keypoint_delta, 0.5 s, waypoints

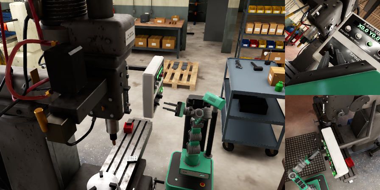R 154 909 1469, -95 -31 -3, 24 -79 57, 27. Camera 1321, -1 49 87, 100 2 0

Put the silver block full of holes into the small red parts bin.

R500379500
